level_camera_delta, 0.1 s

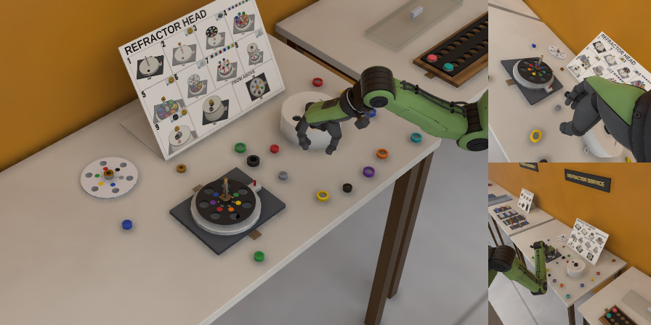R 179 1144 1220, -2 100 -1, -92 -1 40, 37, tips 15 20 124, 24 72 125, 6 73 126, -10 40 66. Base. Camera 1286, 1 70 71, 100 -1 0

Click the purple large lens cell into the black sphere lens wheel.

R548501517500512498500t500500500i500499501m500500500r500501499 B500500500
